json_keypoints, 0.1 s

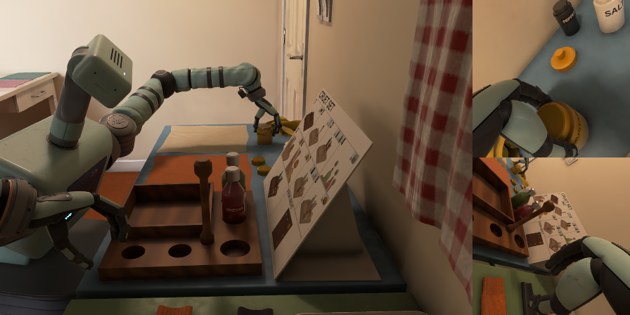R 417 -354 172, 38 14 -91, 52 79 33, 40, tips 13 13 104, 18 66 105, 4 65 105. L 560 561 43, -18 -9 -98, -98 2 17, 50, tips 13 -7 105, 18 -70 106, 3 -70 105. Base. Camera 671 -783 482, -15 92 -37, 99 15 -2
{"right": {"points": [370.9, -371.0, 282.0, 401.1, -378.0, 162.2, 432.0, -330.7, 182.3], "thumb": [12.7, 13.1, 104.3], "index": [17.6, 65.8, 105.1], "middle": [3.6, 65.4, 105.3]}, "left": {"points": [581.0, 571.3, 160.5, 525.3, 561.7, 49.0, 594.5, 560.2, 36.7], "thumb": [12.6, -6.8, 104.9], "index": [17.9, -69.8, 105.6], "middle": [3.5, -69.7, 105.2]}, "base": [0.0, 0.0, 0.000]}

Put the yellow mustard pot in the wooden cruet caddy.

{"right": {"points": [371.1, -371.0, 281.9, 401.3, -377.9, 162.2, 432.2, -330.7, 182.2], "thumb": [12.9, 13.3, 104.1], "index": [17.5, 65.9, 105.1], "middle": [3.6, 65.5, 105.2]}, "left": {"points": [581.0, 571.4, 162.6, 532.4, 561.7, 49.9, 587.3, 560.5, 40.1], "thumb": [13.7, -25.0, 102.9], "index": [17.6, -57.2, 104.6], "middle": [3.6, -62.2, 104.2]}}
